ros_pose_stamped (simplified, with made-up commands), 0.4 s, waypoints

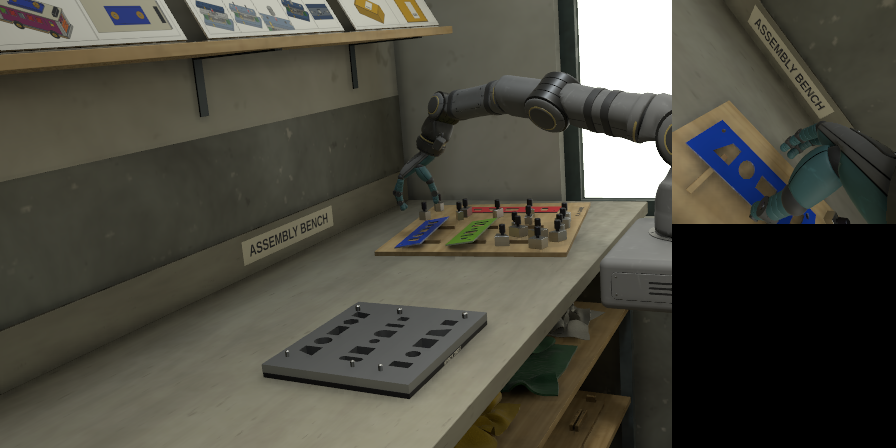R 654 -198 92, -16 -3 -99, 98 13 -16, 65, tips 13 1 105, 18 78 106, 3 78 105. Base. Camera -111 1371 433, 52 -83 -21, -85 -51 -10
pose: {position: {x: 0.6541, y: -0.1978, z: 0.0916}, orientation: {x: -0.655, y: -0.752, z: 0.065, w: 0.049}}
gripper: {position: 0.0649}
thumb: {thumb_x: 0.0126, thumb_y: 0.0005, thumb_z: 0.1046}
index: {index_x: 0.0177, index_y: 0.0780, index_z: 0.1058}
middle: {middle_x: 0.0035, middle_y: 0.0780, middle_z: 0.1053}
base: {forward: 0.0000, left: 0.0000, turn_left: 0.000}

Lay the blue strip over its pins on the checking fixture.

pose: {position: {x: 0.6606, y: -0.1989, z: 0.0263}, orientation: {x: -0.651, y: -0.754, z: 0.066, w: 0.049}}
thumb: {thumb_x: 0.0128, thumb_y: 0.0003, thumb_z: 0.1046}
index: {index_x: 0.0177, index_y: 0.0782, index_z: 0.1058}
middle: {middle_x: 0.0035, middle_y: 0.0777, middle_z: 0.1053}
base: {forward: 0.0002, left: 0.0001, turn_left: 0.000}
